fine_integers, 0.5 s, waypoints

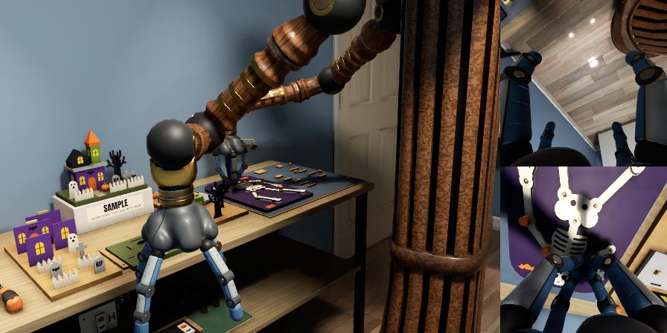R 698 -224 55, 0 0 -100, 68 74 0, 6, tips 0 -14 179, 13 -1 180, 0 12 180, -13 -1 180. L 217 619 127, 0 0 -100, 0 -100 0, 195, tips 0 110 179, 110 0 179, 0 -110 179, -110 0 179. Base. Camera -286 1164 559, 52 -81 -26, -85 -53 -4
69756,-22365,5520,11408,29254,-21,642,0,-1411,17915,1303,-63,18002,27,1191,17972,-1272,-80,17989,21686,61862,12670,31407,-7,-40,19540,0,10974,17884,10974,0,17884,4,-10978,17882,-10978,3,17882,0,0,0

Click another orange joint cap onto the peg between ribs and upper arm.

69675,-22328,3883,11407,29263,-34,0,0,-595,17621,466,30,17415,18,314,17437,-453,14,17401,21672,61879,12658,31415,-8,-35,19540,0,10974,17884,10974,0,17884,4,-10978,17882,-10978,3,17882,-2,-6,1
